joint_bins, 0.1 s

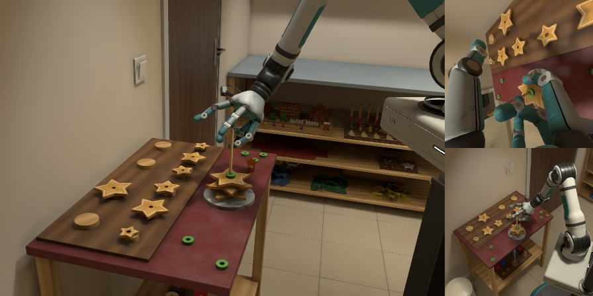R joints 49 37 117 -104 -46 -108, 515 -254 154, 62 35 -71, -79 22 -58, 77, tips 0 -93 146, 23 -8 147, -13 -17 93, -15 20 147, -86 -28 147. Torso joints 793. Base. Camera 684 790 566, -14 -91 -38, -99 14 4

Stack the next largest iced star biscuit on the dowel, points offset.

123 129 125 144 133 130 124 128 128 128 128 128 128 128 128 128 128 128 128 128 128 128 128 128 128 128
